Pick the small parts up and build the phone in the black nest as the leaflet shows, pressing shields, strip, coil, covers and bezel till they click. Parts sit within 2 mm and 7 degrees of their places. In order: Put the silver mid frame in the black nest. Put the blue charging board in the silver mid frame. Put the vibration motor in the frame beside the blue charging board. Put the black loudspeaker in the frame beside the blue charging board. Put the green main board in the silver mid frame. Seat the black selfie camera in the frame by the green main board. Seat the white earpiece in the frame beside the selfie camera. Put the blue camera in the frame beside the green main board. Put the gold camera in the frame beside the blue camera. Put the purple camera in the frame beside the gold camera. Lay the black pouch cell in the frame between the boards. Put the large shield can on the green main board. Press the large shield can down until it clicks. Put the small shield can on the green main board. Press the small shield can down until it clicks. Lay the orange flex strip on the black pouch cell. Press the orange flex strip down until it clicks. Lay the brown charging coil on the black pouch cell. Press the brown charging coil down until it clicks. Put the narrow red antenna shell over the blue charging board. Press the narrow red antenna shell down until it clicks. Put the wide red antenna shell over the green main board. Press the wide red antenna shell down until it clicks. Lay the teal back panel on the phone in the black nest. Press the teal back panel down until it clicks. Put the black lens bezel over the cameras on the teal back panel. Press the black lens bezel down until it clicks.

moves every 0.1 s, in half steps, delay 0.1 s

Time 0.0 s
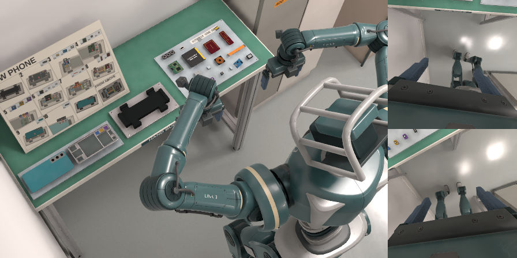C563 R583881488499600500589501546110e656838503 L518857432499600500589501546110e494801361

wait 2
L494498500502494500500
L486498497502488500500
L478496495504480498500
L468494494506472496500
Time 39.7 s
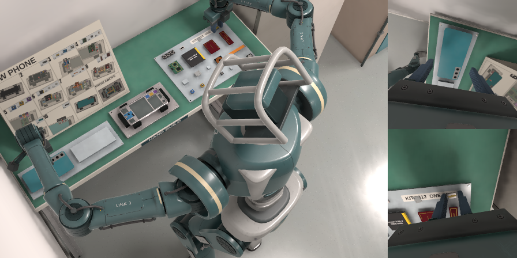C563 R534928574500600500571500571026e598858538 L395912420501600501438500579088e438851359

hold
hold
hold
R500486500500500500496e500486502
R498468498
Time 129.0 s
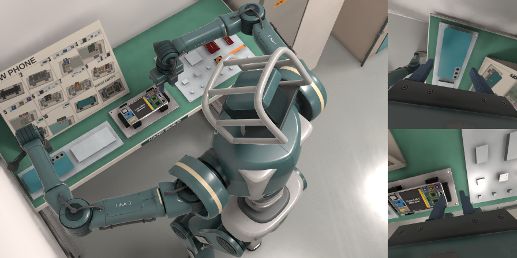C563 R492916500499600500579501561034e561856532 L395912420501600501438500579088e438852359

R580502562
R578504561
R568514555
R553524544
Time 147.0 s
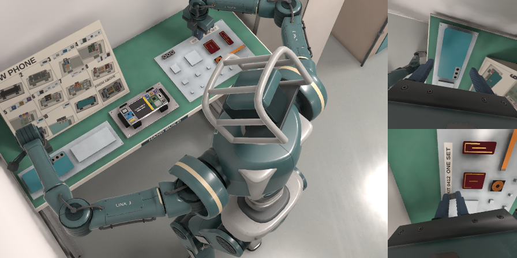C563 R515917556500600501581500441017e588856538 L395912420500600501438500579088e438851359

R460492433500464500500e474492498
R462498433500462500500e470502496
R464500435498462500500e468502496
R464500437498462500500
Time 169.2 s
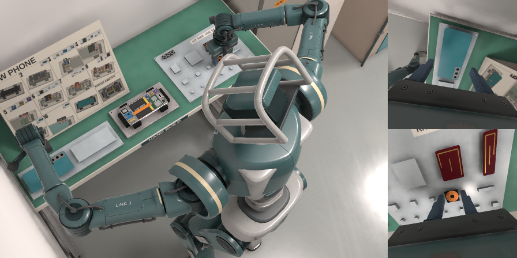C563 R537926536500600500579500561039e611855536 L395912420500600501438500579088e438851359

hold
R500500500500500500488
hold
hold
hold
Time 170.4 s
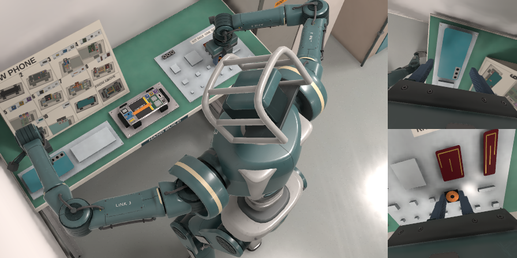C563 R537926536500600500579500561030e610855536 L395912420500600501438500579088e438851359

R500486500
R496470498
R479456485
R458452471
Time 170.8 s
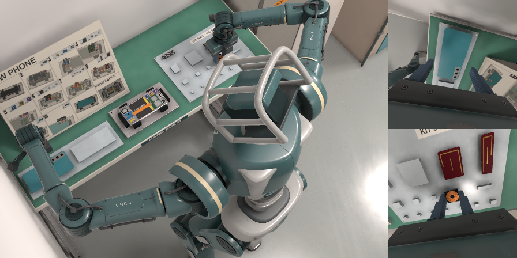C563 R537922535500600500579500561030e611855536 L395912420500600501438500579088e438851359

R435466455
R420486444
R412496438e401502505
R412500436e398500499
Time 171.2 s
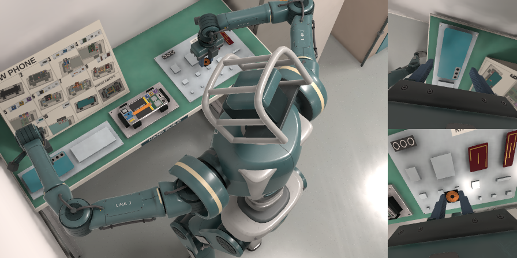C563 R522916525500600500579500561030e598854538 L395912420500600500438500579088e438851359

R412502438
R412500438
R414498438
R414500436
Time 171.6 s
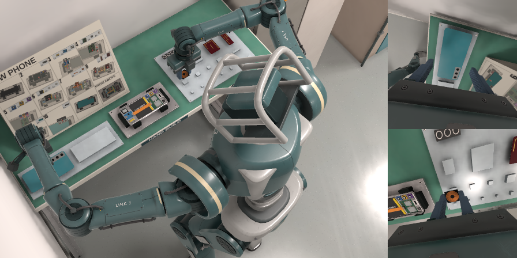C563 R503916511501600500579500561030e575855537 L395912420500600500438500579088e438851359

R412500438
R412500438
R414500438502500502500
R416500438
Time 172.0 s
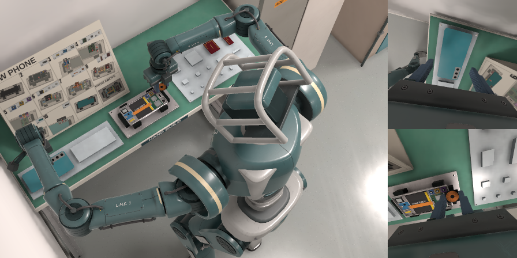C563 R483916497501600499579500561030e554856528 L395912420500600500438500579088e438851359

R423504447
R435510453
R456518469
R477524484
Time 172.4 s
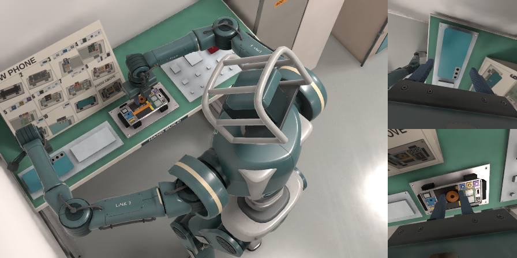C563 R468917485500600500579500561030e537857516 L395912420500600500438500579088e438851359

R490518495
R498508500
hold
hold
hold
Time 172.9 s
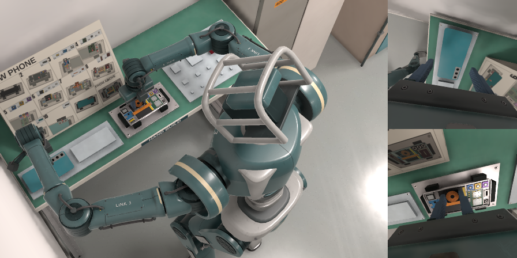C563 R466921484500600500579500561030e535859513 L395912420501600501438500579088e438851359

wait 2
R500502500
R500504500
R500504500
R500502500
R500502500
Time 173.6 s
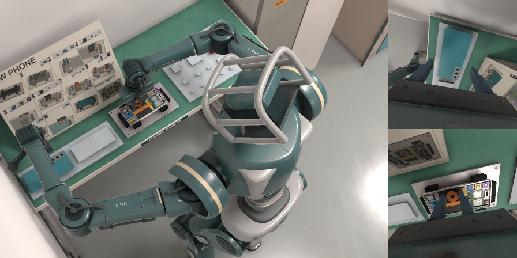C563 R466921484500600500579500561030e535859513 L395912420501600501438500579088e438851359

R500502500500500500510
R500500500500500500505
hold
R500496500
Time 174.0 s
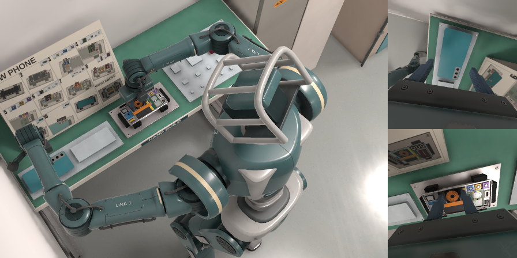C563 R466921484500600500579500561036e535859512 L395912420501600501438500579088e438851359

R500492500
R500490500
R500492500
R500494500
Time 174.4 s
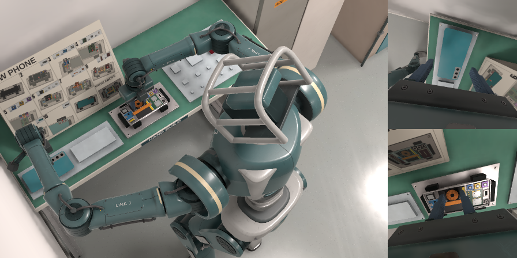C563 R466920484500600500579500561035e535859513 L395912420500600501438500579088e438851359

R500498500
hold
hold
hold
R500502500500500500465
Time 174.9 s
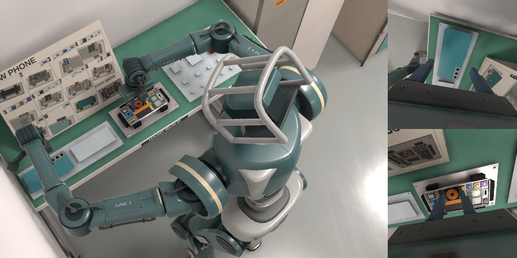C563 R466919484500600500579500561035e535858513 L395912420500600501438500579088e438851359

hold
R500504500
R500506500
R500506500
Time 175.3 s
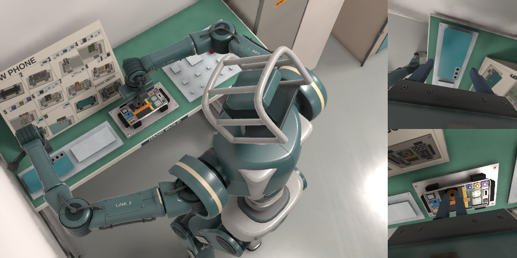C563 R466920484500600500579500561009e535859513 L395912420500600501438500579088e438851359

R500504500
R500504500
R500504500
hold
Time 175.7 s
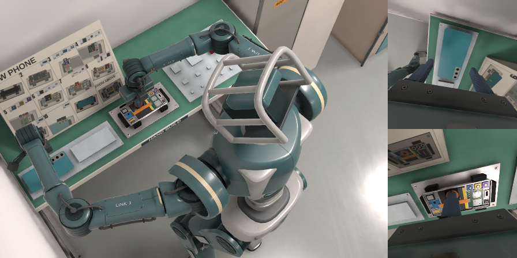C563 R466921484500600500579500561000e535859513 L395912420500600501438500579088e438851359

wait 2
R500506500
R500510500
R500514500
R500518500
R500522500
R500524500
